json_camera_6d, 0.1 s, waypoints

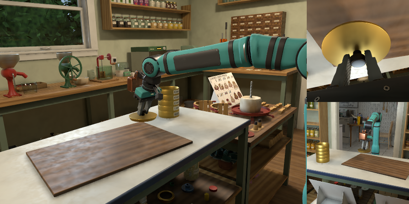R -46 42 1080, -24 83 51, -74 18 -65, 27. Camera 1283, -4 -97 -23
{"arm": {"position": [-0.046, 0.042, 1.080], "rotation": [0.627, 0.533, -0.568, -0.740, 0.180, -0.648], "gripper": 0.027}}

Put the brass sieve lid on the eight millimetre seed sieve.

{"arm": {"position": [-0.016, -0.014, 1.156], "rotation": [0.641, 0.529, -0.555, -0.726, 0.185, -0.662], "gripper": 0.017}}
